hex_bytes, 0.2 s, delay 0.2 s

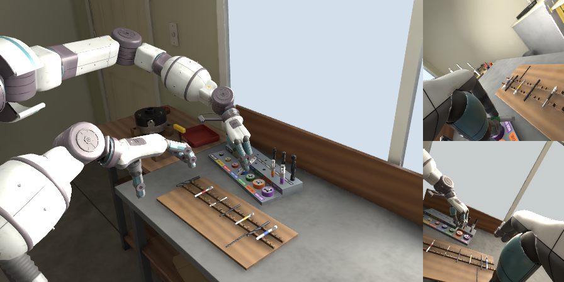R -145 508 857, 27 92 30, 83 -37 42, 119, tips 21 -14 152, 30 130 154, 6 130 154. L 82 677 1188, 25 94 -25, -27 31 91, 0, tips 21 -44 153, 24 -69 155, 9 -55 79. Base. Camera 790, -2 44 90, 100 5 0

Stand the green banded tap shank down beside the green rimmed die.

8008008008008008000008008008008008008008008008007208C081485A5FF8C6FFF800800800800800800800800800800800800
